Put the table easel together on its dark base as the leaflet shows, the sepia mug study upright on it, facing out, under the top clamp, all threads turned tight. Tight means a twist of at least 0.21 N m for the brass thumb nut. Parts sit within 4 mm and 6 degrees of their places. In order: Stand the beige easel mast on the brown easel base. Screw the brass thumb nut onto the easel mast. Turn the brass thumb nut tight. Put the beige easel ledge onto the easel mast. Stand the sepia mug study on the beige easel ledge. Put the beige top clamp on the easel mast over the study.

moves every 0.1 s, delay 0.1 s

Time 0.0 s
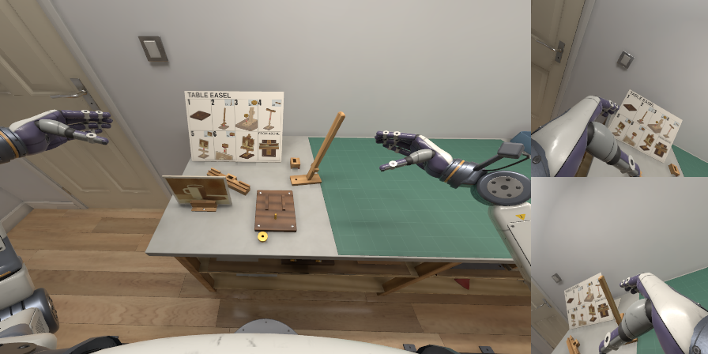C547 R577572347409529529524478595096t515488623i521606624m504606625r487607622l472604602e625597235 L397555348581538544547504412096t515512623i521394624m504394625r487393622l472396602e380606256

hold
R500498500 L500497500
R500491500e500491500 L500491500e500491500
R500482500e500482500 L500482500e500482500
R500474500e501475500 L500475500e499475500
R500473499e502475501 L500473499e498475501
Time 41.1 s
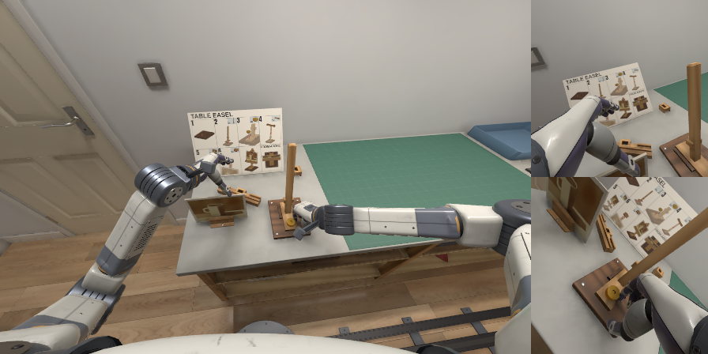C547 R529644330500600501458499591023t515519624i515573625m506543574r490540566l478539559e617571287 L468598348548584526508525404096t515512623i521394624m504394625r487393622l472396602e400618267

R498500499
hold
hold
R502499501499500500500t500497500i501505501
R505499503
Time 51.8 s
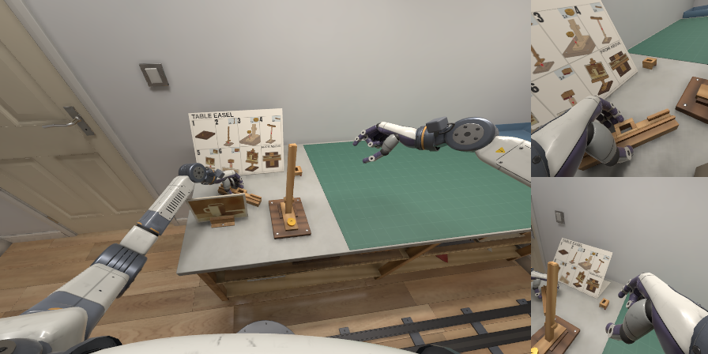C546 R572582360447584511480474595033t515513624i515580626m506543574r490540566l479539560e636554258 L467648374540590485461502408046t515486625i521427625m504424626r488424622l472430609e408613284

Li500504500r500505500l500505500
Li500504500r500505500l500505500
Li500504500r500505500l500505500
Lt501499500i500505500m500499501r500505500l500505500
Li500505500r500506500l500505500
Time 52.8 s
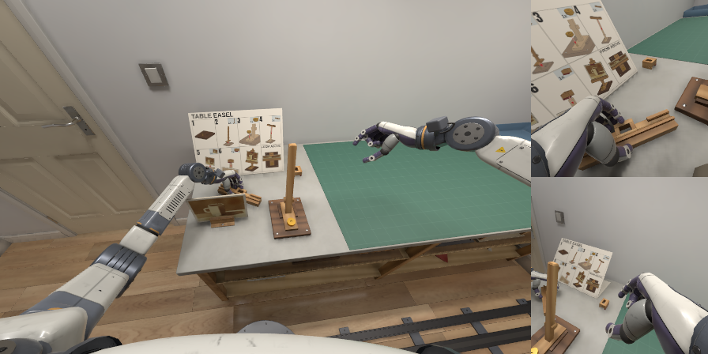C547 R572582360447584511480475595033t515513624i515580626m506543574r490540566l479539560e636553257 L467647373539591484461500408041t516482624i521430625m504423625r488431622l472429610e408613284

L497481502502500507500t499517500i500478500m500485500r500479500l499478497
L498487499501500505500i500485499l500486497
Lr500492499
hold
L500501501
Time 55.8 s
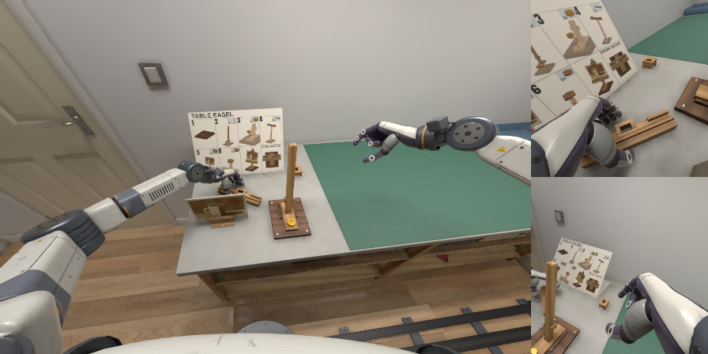C547 R572582360447584511480475595033t515513624i515580626m506543574r490540566l479539560e636553257 L466647373539591484462500408062t515491624i521415625m504414625r488414622l473415609e391589292

L502508499t500495500i500505500m500505500r500505500l500505500
Lt500496500i500505500m500505500r500505500l500504500
L500501500t500496500i500505500m500505500r500505500l500505500
Lt500496500i500505500m500505500r500505500l500505500
Lt500501500i500501500m500505500r500505500l500505500
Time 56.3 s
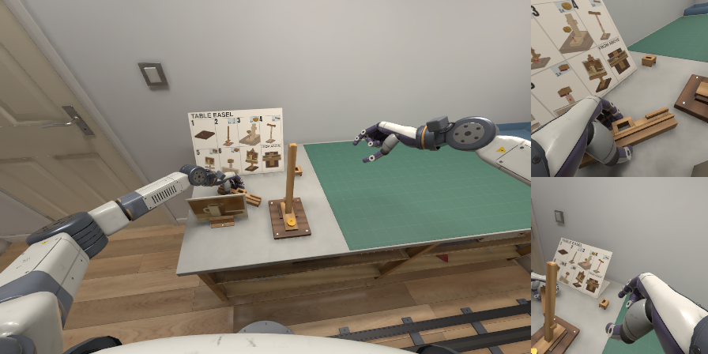C547 R572582360447584511480475595033t515513624i515580626m506543574r490540566l479539560e636553257 L467649372540590484462500408049t515485624i521422625m504422625r488422622l473423609e392591292

Lt501495500i500502500m500501500l500501500
Lt501487498i500505499m500501499
Lt501481497i500509499m500503499r499500500
hold
Lt501483497i500511498m500507498r500502500l500501500
Li500512498m500508498l500502500
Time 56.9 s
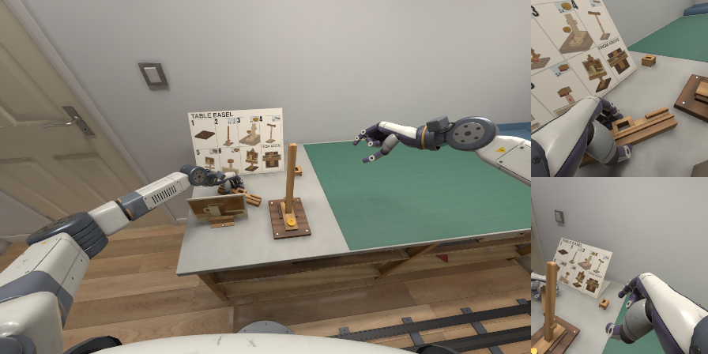C547 R572582360447584511480475595033t515513624i515580626m506543574r490540566l479539560e636553257 L467649372539590484462500408046t515483624i521422626m504422625r487425622l472425609e392591292

hold
Lm500507499
L500494500500499500500
L501482500500498499500
L503467501501494499500i499511499r500502500
L505455501502490499500e488482501
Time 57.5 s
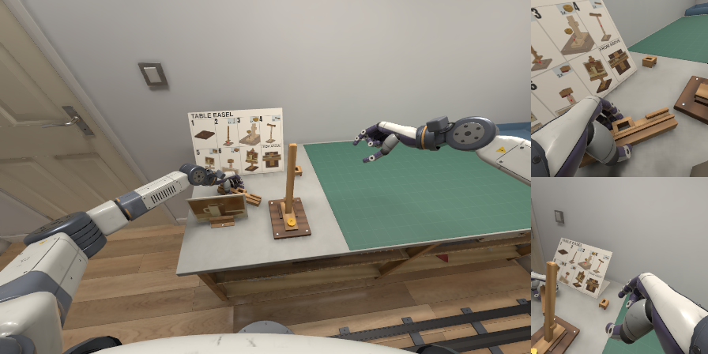C547 R572582360447584511480475595033t515513624i515580626m506543574r490540566l479539560e636553257 L467647372540590484463500407046t515483624i521423625m504422625r488427622l472427609e391590291

L510448502502487498500
L514446502501486498500
L518447503500487498500
L520447503500487498500
L523447503500488498500
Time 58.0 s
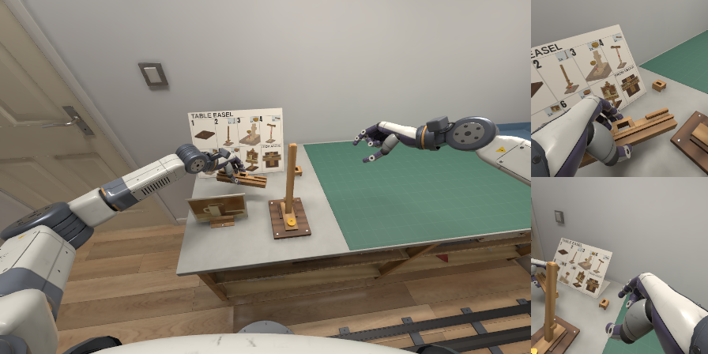C547 R572582360447584511480475595033t515513624i515580626m506543574r490540566l479539560e636553257 L474619374545589496485503401046t515483624i521423626m504422625r488429622l472427609e388582295

L525448502499488498500e515485520
L527451502498490498500e519483522
L529450501498491498500e523481524
L529452500497492499500
L530453498496492499500
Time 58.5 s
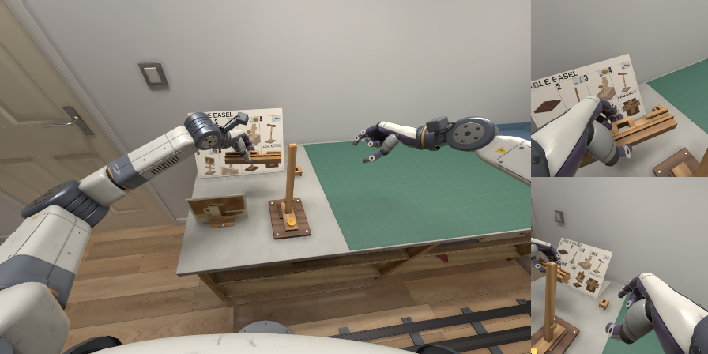C547 R572582360447584511480475595033t515513624i515580626m506543574r490540566l479539560e636553257 L486596375548588503503501400046t515483624i521423626m504422625r488429622l472427609e396576303

L532453496495494500500
L534455494495496500500
L535457490494497500500
L536460486492498501500e538470518
L535469480491500502500e535472514
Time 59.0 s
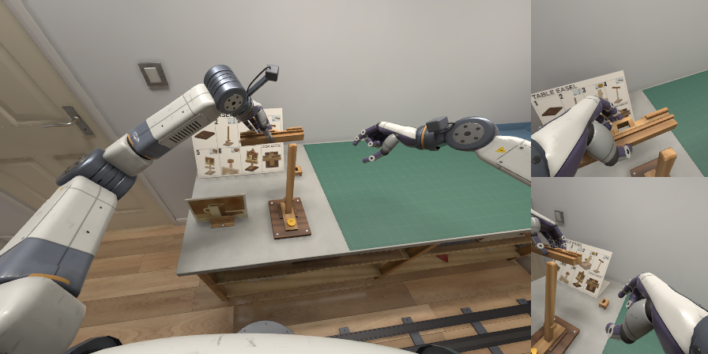C547 R572582360447584511480475595033t515513624i515580626m506543574r490540566l479539560e636553257 L502573372548588500513493401046t515483624i521423626m504422625r488429622l472427609e413564315

L533483473491502502500e531480510
L525499474493503502500
L514511482495502502500
L504515491497501501500
hold
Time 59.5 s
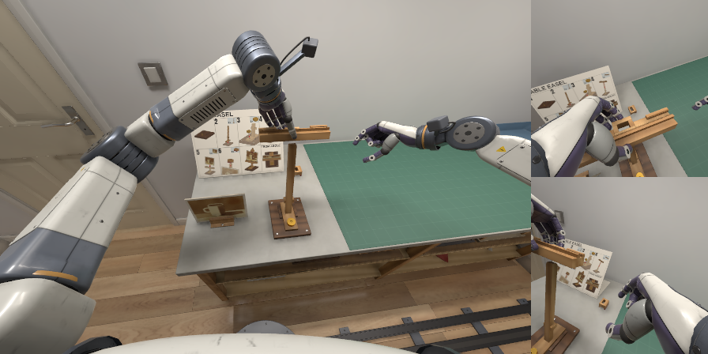C547 R572582360447584511480475595033t515513624i515580626m506543574r490540566l479539560e636553257 L516566361545589488511481403046t515483624i521423626m504422625r488429622l472427609e425556320

hold
hold
hold
L500504499500500499500
L499507499500500497500
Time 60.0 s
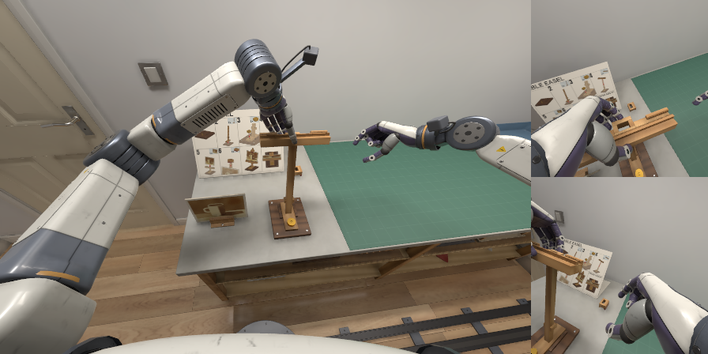C547 R572582360447584511480475595033t515513624i515580626m506543574r490540566l479539560e636553257 L516569360545588486511479403046t515483624i521423626m504422625r488429622l472427609e425557319

L499509498
L500509498
L501512497
L501516497
L500524495
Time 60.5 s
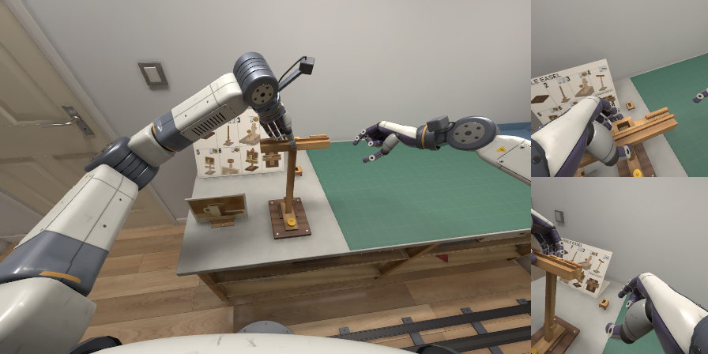C547 R572582360447584511480475595033t515513624i515580626m506543574r490540566l479539560e636553257 L516573359547587487511479403046t515483624i521423626m504422625r488429622l472427609e424561319

L500532493
L500538492
L501539492e493521493
L501540491e494519493
L501540491e493520492
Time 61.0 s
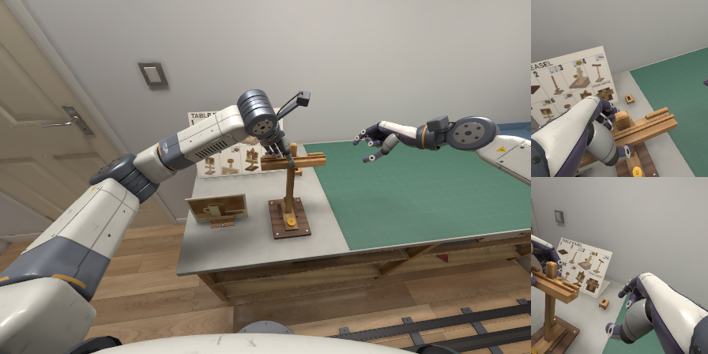C547 R572582360447584511480475595033t515513624i515580626m506543574r490540566l479539560e636553257 L516589356547587487511479403046t515483624i521423626m504422625r488429622l472427609e421571316

L501540491e495521492
L500539491
L500540491
L501539491
L501532493
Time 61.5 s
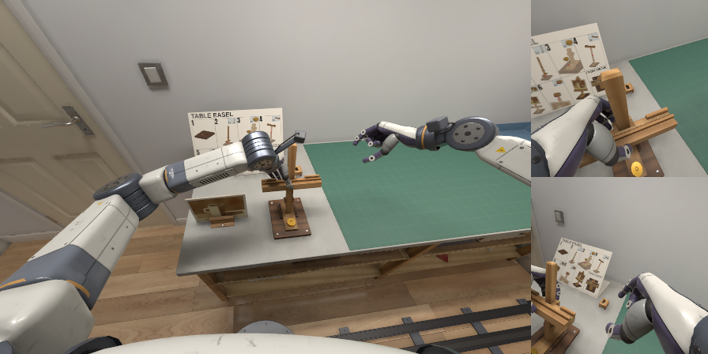C547 R572582360447584511480475595033t515513624i515580626m506543574r490540566l479539560e636553257 L517610351547587486511479403046t515483624i521423626m504422625r488429622l472427609e418582312

L500525494
L500518496
L500514497
L500512497e499503498
L500510498
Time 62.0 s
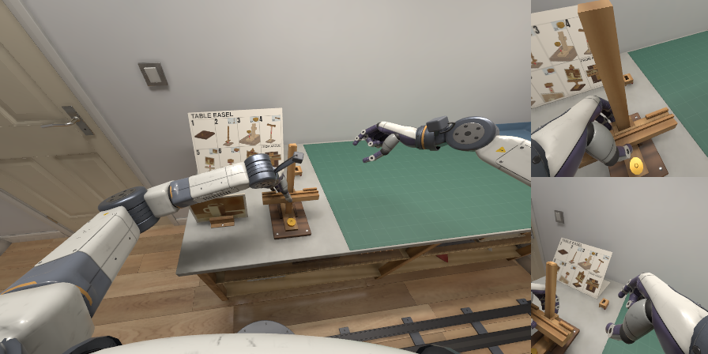C547 R572582360447584511480475595033t515513624i515580626m506543574r490540566l479539560e636553257 L517622349547587486511479403046t515483624i521423626m504422625r488429622l472427609e417589308

L500506499
hold
hold
L500501499
L500503499500500501500
hold
